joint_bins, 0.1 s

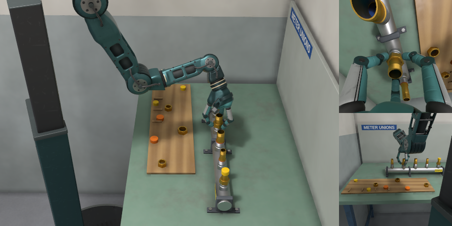R joints 8 18 86 -35 -84 -121, 498 -122 929, -1 0 -100, -34 94 1, 37, tips 0 -27 152, 23 13 153, -23 14 153. Torso joints 811. Base. Camera -158 -1288 1960, 29 75 -60, 93 -36 0

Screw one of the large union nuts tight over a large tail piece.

134 122 136 154 145 82 75 128 128 128 129 129 129 128 128 128 128 128 128 128
